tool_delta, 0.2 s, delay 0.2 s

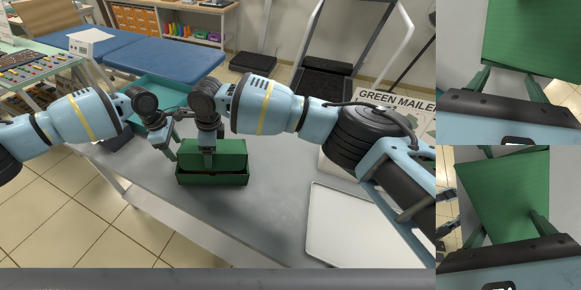R -27 438 354, 0 100 1, 3 -1 100, 89. L -149 471 395, 26 96 0, -2 1 -100, 74. Base. Head 0 49. Camera 555, 0 75 66, 100 0 0

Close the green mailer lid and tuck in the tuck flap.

R499490522501500500514 L499500502500500500501 B500500500 E499500
